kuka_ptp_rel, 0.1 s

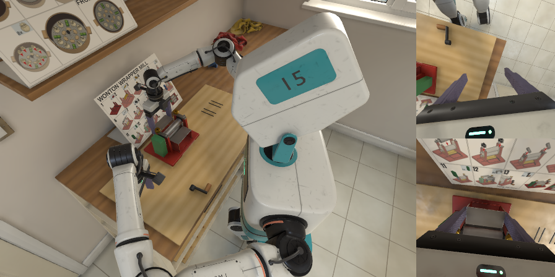R joints -59 136 47 82 -64 75 -130, 526 -335 959, 0 0 -100, -41 -91 0, 104. L joints 108 27 -90 92 -74 97 66, 460 99 1049, 0 0 -100, 0 100 0, 112. Torso joints 353. Base. Camera 213 401 1773, 8 -64 -77, -99 -12 0

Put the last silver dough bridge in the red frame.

R: PTP_REL {A1 -0.08, A2 -0.15, A3 -0.22, A4 0.67, A5 -0.23, A6 -0.51, A7 0.43}
R: GRIP(94.7)
